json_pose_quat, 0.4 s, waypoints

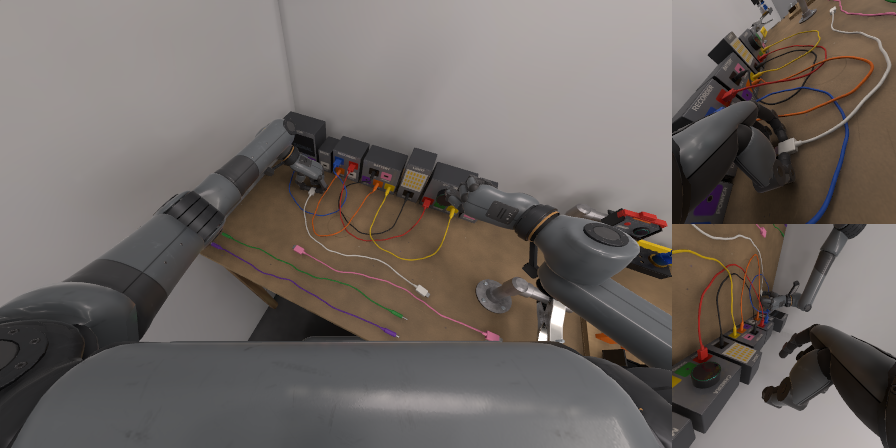R 447 -298 1046, 91 -19 -38, 22 98 2, 29, tips 25 14 124, 27 85 125, 6 35 77, -12 33 68. L 636 76 819, -3 -4 -100, 9 99 -5, 6, tips 17 -29 107, 25 -60 109, 6 -44 69, -13 -41 61. Base. Head 0 58. Camera 119 0 1427, 53 0 -85, 0 -100 0
{"right": {"position": [0.447, -0.298, 1.046], "rotation": [0.556, 0.096, 0.824, -0.053], "gripper": 0.029, "thumb": [0.025, 0.014, 0.124], "index": [0.027, 0.085, 0.125], "middle": [0.006, 0.035, 0.077], "ring": [-0.012, 0.033, 0.068]}, "left": {"position": [0.636, 0.076, 0.819], "rotation": [0.015, -0.046, -0.999, 0.022], "gripper": 0.006, "thumb": [0.017, -0.029, 0.107], "index": [0.025, -0.060, 0.109], "middle": [0.006, -0.044, 0.069], "ring": [-0.013, -0.041, 0.061]}, "base": [0.000, 0.000, 0.000], "head": [-0.001, 1.014]}

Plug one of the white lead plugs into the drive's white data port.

{"right": {"position": [0.450, -0.285, 1.041], "rotation": [0.556, 0.093, 0.824, -0.050], "thumb": [0.025, 0.015, 0.124], "ring": [-0.013, 0.033, 0.068]}, "left": {"position": [0.636, 0.076, 0.828], "gripper": 0.000, "thumb": [0.018, -0.039, 0.104], "index": [0.024, -0.049, 0.104], "middle": [0.006, -0.044, 0.066], "ring": [-0.013, -0.042, 0.058]}}
